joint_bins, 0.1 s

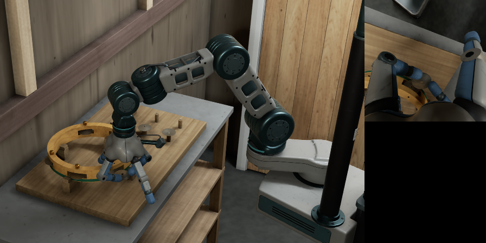R joints -36 -24 26 87 0 67 -21, 407 464 917, 0 0 -100, 16 99 -1, 24, tips 0 -21 128, 114 0 146, 0 22 129, -115 0 146. Torso joints 530. Camera -557 1405 1928, 54 -66 -52, -76 -65 4

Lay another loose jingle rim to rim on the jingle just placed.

129 129 130 125 128 129 125 15 128 128 128 128 128 128 128 128 128 128 128 128 128
